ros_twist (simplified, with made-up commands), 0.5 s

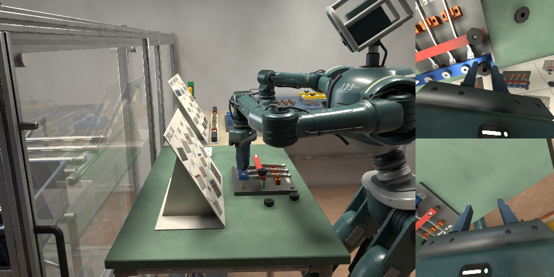R 301 -399 135, 0 -1 -100, -42 -91 1, 56. L 426 -5 101, 0 0 -100, 51 86 0, 31. Base. Camera 505 1224 493, 3 -97 -24, -100 -2 -4

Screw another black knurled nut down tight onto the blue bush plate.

right_twist: {linear: {x: 0.000, y: 0.000, z: 0.000}, angular: {x: 0.00, y: 0.00, z: 0.00}}
right_gripper: {position: 0.056}
left_twist: {linear: {x: 0.000, y: 0.000, z: -0.008}, angular: {x: 0.01, y: 0.01, z: 0.00}}
left_gripper: {position: 0.001}
cmd_vel: {linear: {x: 0.000, y: 0.000}, angular: {z: 0.000}}
